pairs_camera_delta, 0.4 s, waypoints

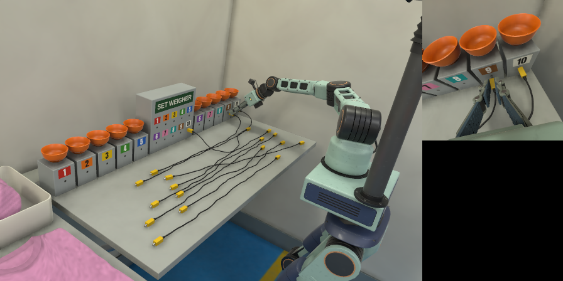R 121 -154 1845, -65 41 64, 58 -28 76, 13. Camera 1518, 11 -90 -42

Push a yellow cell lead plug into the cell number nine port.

position x=-21 y=-7 z=+10 grip=-13
